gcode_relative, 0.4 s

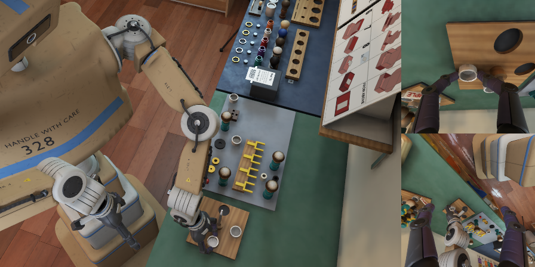R 325 0 273, 6 21 -98, -97 25 0, 126, tips 0 -74 146, 0 74 147. L 476 190 33, 34 19 -92, -49 87 0, 32, tips 0 25 145, 0 -24 146. Base. Camera 661 -63 1151, -39 38 -84, 66 75 2

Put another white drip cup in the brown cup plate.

T2 G91 G1 X0.5 Y0.0 Z9.1 A0.0 B0.0 C0.0 S42.3
T2 M100 (thumb) 0.0 12.2 1.2
T2 M100 (index) 0.0 -15.9 3.1
